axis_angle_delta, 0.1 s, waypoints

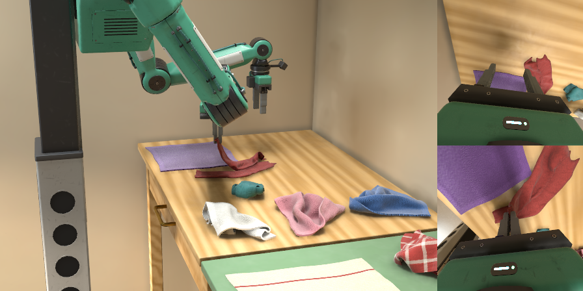R 378 161 250, 1 0 -100, 96 -29 1, 4. L 573 322 303, 0 0 -100, 0 -100 0, 64. Base. Camera -136 -1748 846, 25 92 -30, 97 -26 0

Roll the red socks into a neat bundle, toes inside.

right position: 2.5 -0.2 5.3; rotation: -0.71 0.62 -0.33 1.6; gripper: 0.3
left position: 0.0 0.0 0.0
base: 0.0 0.0 0.0
